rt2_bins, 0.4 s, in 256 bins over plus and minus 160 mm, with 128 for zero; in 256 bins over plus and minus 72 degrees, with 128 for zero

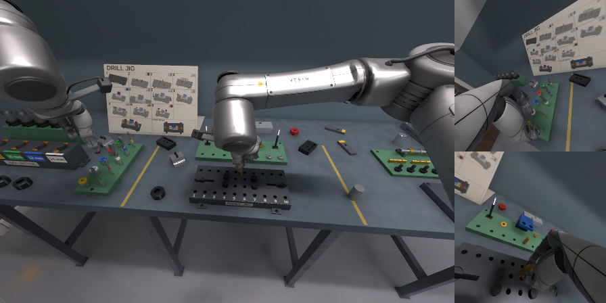R 513 -2 92, 1 0 -100, 94 -33 1, 1, tips 17 38 134, 17 63 135, 7 49 68, -11 47 60. L 461 379 192, 0 0 -100, -71 -70 0, 15, tips 15 -28 134, 16 -73 135, 7 -47 80, -11 -43 71. Base. Head 5 40. Camera 139 9 464, 76 7 -65, 9 -100 0

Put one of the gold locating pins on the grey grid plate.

0 110 137 120 128 128 128 254 128 128 128 128 128 128 128 128 128 128 128 128 128 128 128 128 128 128 219 128 128 128 128 128 128 128 128 128 128 128 128 128 128 128 128 128
